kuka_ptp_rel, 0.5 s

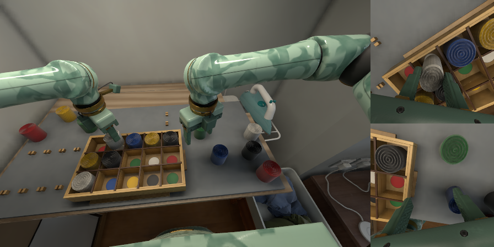R joints 105 27 -100 115 125 -98 92, 385 -73 132, 0 0 -100, 42 -91 0, 72. L joints 100 50 -99 115 121 -100 50, 428 216 113, 0 0 -100, -71 -71 0, 39. Torso joints 370. Base. Camera 132 -7 492, 64 -6 -76, -9 -100 0

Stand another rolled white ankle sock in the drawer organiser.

L: PTP_REL {A1 -4.19, A2 -0.29, A3 -0.58, A4 -0.62, A5 -5.36, A6 3.17, A7 -1.17}
L: GRIP(34.9)
